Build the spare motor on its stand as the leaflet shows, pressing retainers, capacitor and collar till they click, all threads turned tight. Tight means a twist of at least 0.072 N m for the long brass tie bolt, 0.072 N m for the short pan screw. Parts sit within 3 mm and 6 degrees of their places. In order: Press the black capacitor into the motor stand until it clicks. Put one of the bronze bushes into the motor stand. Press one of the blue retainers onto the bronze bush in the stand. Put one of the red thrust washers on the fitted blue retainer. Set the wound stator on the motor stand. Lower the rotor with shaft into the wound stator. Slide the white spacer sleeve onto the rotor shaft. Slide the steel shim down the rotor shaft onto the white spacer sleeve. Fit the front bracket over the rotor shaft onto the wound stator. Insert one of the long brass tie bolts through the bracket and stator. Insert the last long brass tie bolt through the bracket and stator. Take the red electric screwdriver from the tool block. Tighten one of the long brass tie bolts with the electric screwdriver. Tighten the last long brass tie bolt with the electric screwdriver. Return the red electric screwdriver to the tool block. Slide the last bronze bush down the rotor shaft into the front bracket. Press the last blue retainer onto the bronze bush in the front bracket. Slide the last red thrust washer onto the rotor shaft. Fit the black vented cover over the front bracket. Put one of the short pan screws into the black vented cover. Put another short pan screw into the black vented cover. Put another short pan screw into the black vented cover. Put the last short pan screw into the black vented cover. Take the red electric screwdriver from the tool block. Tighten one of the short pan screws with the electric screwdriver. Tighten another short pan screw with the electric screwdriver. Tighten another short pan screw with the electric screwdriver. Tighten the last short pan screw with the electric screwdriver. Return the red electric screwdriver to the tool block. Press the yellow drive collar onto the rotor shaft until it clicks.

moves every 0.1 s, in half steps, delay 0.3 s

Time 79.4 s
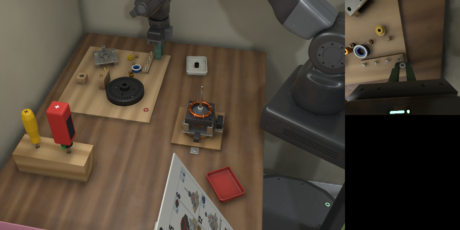C544 R488702533500600500526500597016e526566494

R534446414500496500500
R535452408
R535456408499496498500
R537456407
R537456407500498500500
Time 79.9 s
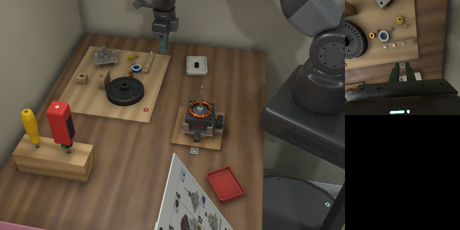C544 R494685516500600500524500597016e537550479

R537454407500498500500
R537456407497496500500
R537456407
R537456407500498500500
R537454407500496500500
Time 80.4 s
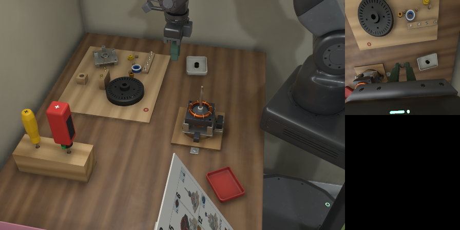C544 R504673490500600501522499598016e552537463

R537454407
R535456408497498500500
R535460408497496500500
R533466412
R523488436
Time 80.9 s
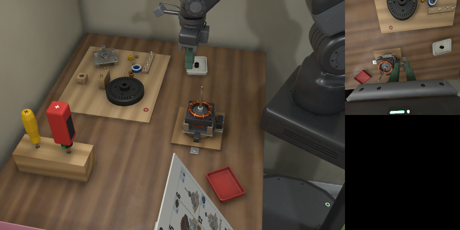C544 R514661465500600501519499598016e572529451

R513510463
R504512485
R500504497
hold
hold
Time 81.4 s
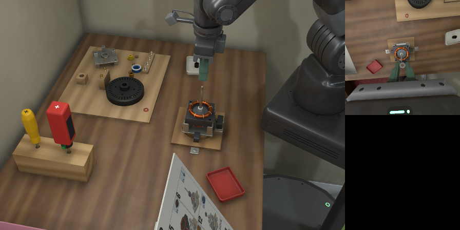C544 R520657448500600500517500598016e579527448

hold
hold
hold
R500498503
hold
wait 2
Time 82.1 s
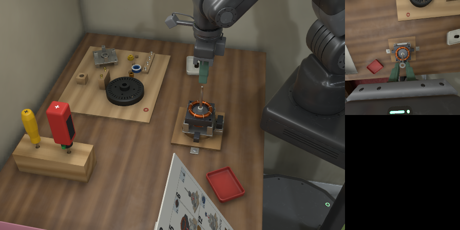C544 R520657448500600500517500598016e579527448

R503518500
R503538500
R501548502
R501548502
R501538502
R501528502
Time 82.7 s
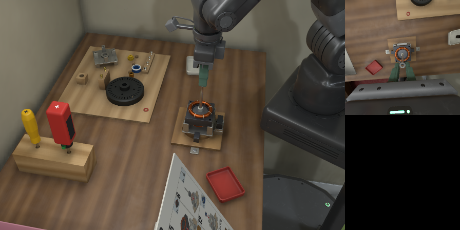C544 R520663448500600500517500598016e572529446

R501532502
R501544502
R503548500
R503546500
R501534502
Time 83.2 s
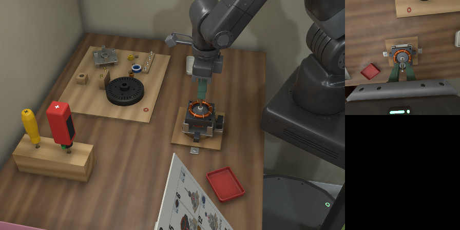C544 R520674448500600500517500598016e561533443

R501520502
hold
hold
hold
hold
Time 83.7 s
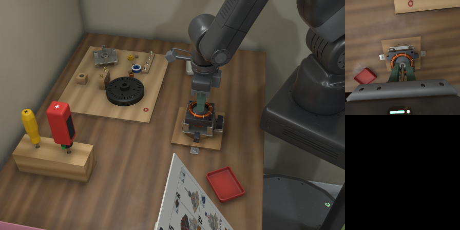C544 R520683448500600500517500598016e552538440

R500500500500500500508
hold
hold
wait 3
R503494500
R503466500
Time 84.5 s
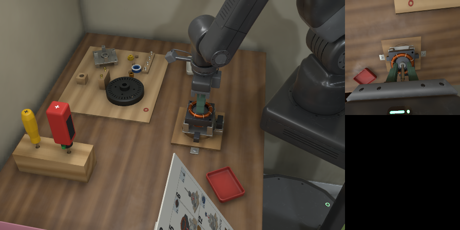C544 R520683448500600500517500598024e552538440

R501434502
R501410502
R500398503
R491398511
R479412525502498499540
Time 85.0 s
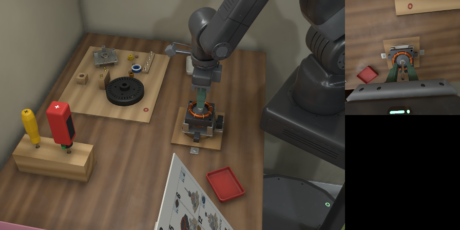C544 R520673448500600500517500598024e566531444

R455456547502492499540
R435500567500488500540
R426526575500486500540
R426532575500488500540
R428536574500488500534
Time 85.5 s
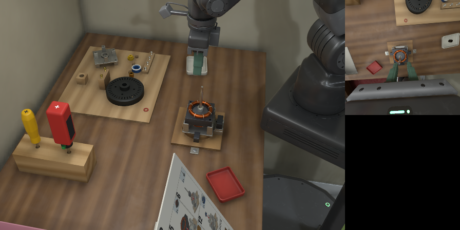C544 R513653455500600500513500599024e574528450

R428536574503488500500
R429536576503488500500
R429536573501488502500
R429536573501488502500
R428534574501488502500
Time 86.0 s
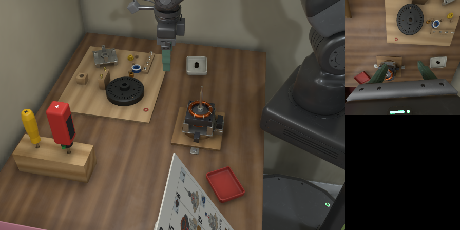C544 R492662475500600500502500600084e551537458

R429534573500490500500
R429534573500490500500
R430534575501488502500
R432534573501488502500
R431534572501488502500
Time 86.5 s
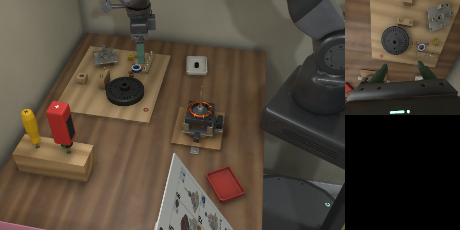C544 R472672496501600500491501600084e532552469

R429534573501488502500
R431534572501486502500
R433532568501486502500
R446530556501490502500
R462528540
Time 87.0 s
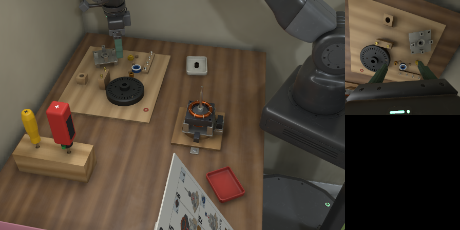C544 R452682516501600500479500598084e517571480

R482516520
hold
hold
hold
R500498500
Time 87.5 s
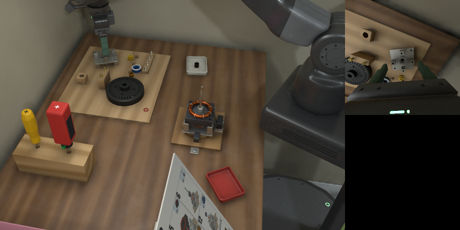C544 R441689527500600500473500596084e511584486

R500510500
R502534499
R502542499
R503532500
R503518500
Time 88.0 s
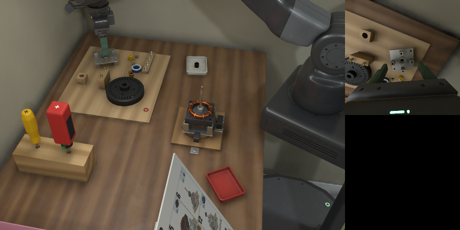C544 R441690527500600500473500596084e510586486

hold
hold
R502498499498500501479
hold
hold
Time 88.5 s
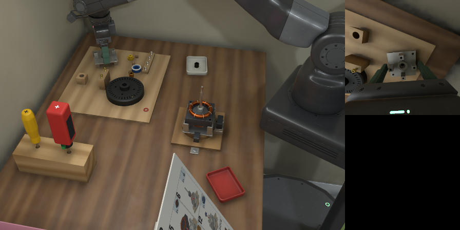C544 R441697527500600500473500596084e508588486

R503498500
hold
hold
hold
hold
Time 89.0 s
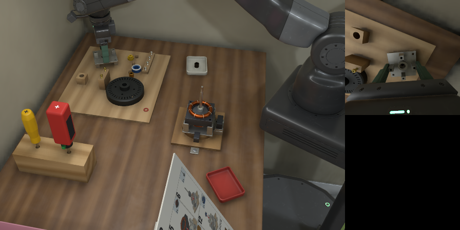C544 R441697527500600500473500596071e509588487

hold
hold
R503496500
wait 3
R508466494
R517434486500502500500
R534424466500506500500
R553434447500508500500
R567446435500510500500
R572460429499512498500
